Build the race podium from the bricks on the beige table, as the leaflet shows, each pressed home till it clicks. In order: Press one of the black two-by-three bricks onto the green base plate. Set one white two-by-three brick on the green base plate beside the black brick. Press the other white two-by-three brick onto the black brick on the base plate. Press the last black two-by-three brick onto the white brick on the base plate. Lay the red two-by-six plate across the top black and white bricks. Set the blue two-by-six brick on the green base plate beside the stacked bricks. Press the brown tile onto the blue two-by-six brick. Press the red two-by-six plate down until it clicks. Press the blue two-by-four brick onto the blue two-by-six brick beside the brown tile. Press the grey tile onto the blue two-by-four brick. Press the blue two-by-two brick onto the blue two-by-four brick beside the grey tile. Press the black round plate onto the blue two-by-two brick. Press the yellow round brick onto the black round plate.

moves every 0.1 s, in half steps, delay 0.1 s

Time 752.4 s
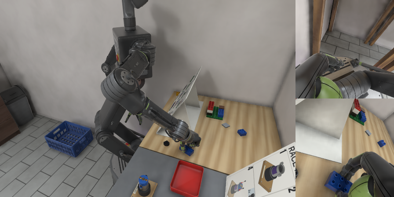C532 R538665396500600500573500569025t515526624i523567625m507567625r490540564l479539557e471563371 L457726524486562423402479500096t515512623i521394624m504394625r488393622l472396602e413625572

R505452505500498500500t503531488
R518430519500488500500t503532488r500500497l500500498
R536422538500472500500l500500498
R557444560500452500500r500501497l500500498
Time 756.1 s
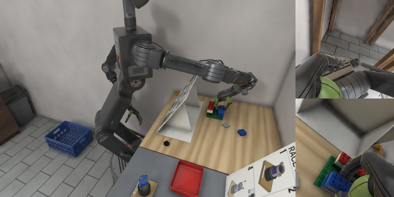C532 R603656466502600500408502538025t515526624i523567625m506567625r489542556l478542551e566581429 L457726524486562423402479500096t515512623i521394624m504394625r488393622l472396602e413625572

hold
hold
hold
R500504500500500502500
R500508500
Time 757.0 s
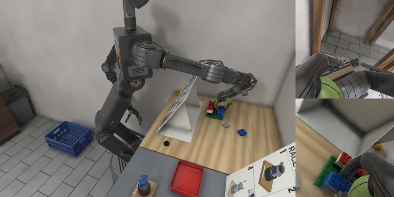C532 R603657466501600499408501538025t515526624i523567625m506566625r489542556l478542551e566582430 L457726524486562423402479500096t515512623i521394624m504394625r488393622l472396602e413625572

R498502500
R498508500
R498514500
R498518500
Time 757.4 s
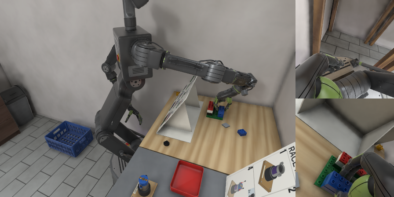C532 R603657466501600499408501538025t516526624i523567625m506566625r489542556l478542551e566582430 L457726524486562423402479500096t515512623i521394624m504394625r488393622l472396602e413625572

R498524500
R500528500
R500530500
R500528500
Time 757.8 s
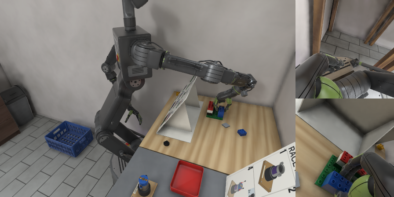C532 R603658466501600499408501538025t516526624i523566625m506566625r489542556l478542551e566583432 L456727524486562423402479500096t515512623i521394624m504394625r488393622l472396602e413625572

R500524500
R500510500
R500496500
R500496500
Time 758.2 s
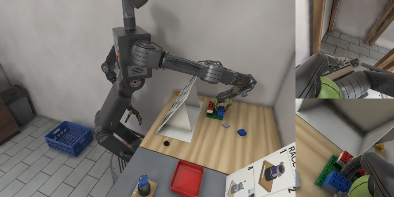C532 R603659466501600499408502538025t516526624i523566625m506566625r489542556l478542551e566584432 L457727524486562423402479500096t515512623i521394624m504394625r488393622l472396602e413625572

R500496500
hold
hold
hold
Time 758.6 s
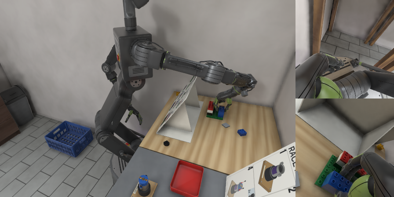C532 R603658466501600499408501538025t516526624i523566625m506566625r489542556l478542551e566583431 L457726524486562423402479500096t515512623i521394624m504394625r488393622l472396602e413625572

hold
Rt501517496i499492498m500492497
Rt501500500i500499500m500499500
R498498500t500498500i500502500m500502500
Rt500497500i500504500m500504500
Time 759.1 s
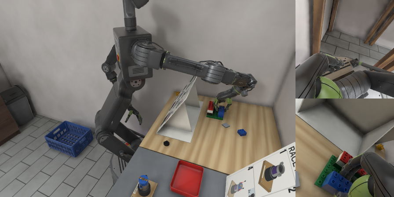C532 R603658466501600499408501538028t516524625i523567626m506567625r489542556l478542551e566583431 L457726524486562423402479500096t515512623i521394624m504394625r488393622l472396602e413625572

Rt500494500i500508500m500508500r500499502l500499501
Rt499494500r501497503l501497503
Rt499497500i500503500m500504500r500499506l500499504
Rt499500500m500501500r500499504l501499503
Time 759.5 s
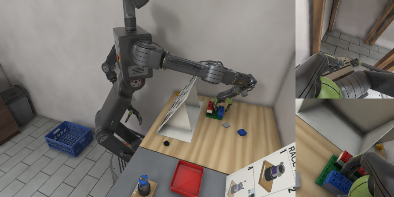C532 R603658466501600499408501538041t515518625i523575626m506574625r490540558l478540553e566583431 L457726524486562423402479500096t515512623i521394624m504394625r488393622l472396602e413625572

Rr500500503l501500506
Rt500501500r500500502
R500490500t500501500r500500502
R500476500r500500502
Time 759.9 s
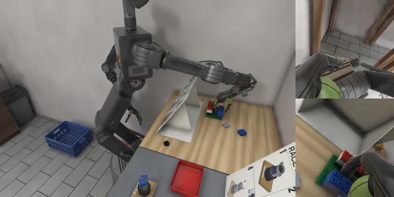C532 R603658466501600499408501538040t515519625i523574626m506574625r490540563l479539559e566583431 L457726524486562423402479500096t515512623i521394624m504394625r488393622l472396602e413625572

R500464500r500500502
R498462500500500502500r500500502
R500472500501500502500
R500486500
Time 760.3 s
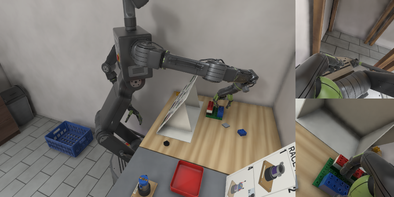C532 R603651466500600499407501538040t515519625i523574626m506574625r490540565l479539559e566580428 L457726524486562423402479500096t515512623i521394624m504394625r488393622l472396602e413625572

hold
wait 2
Rt500499500i500501500m500499500
Rt500493501i499509502m499491497
Rt500482501i496521501m499478480
